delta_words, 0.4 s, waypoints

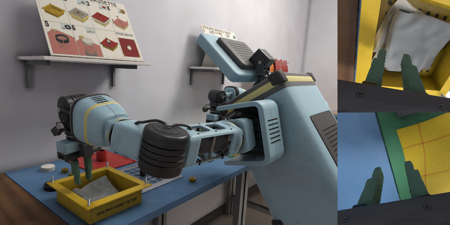R 251 327 1394, 1 100 1, 67 -1 74, 35. L -233 314 760, 7 99 9, 66 -12 74, 25. Base. Camera 410, 1 15 99, 100 -4 0

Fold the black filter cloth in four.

R right 0 L right 5 up 15 away 5 tipnear 3 tipleft 3 open 4 B500500500
